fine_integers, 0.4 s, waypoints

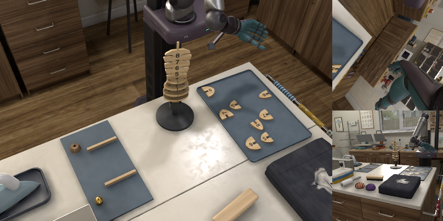R 445 127 1087, 73 59 -35, -68 65 -33, 96, tips 15 -12 123, 21 106 124, 4 106 126, -13 107 122, -29 104 102. Base. Camera 1203 -766 1950, -56 34 -75, 51 86 1
44547,12715,108735,-9593,16842,2141,9600,1509,-1214,12270,2148,10568,12412,353,10639,12572,-1266,10662,12162,-2851,10441,10223,0,0,0

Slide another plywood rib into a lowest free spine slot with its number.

49653,5322,98075,-14182,17654,4881,9600,1490,-1292,12279,2144,10584,12406,356,10634,12577,-1259,10577,12180,-2815,10421,10255,1,-13,0
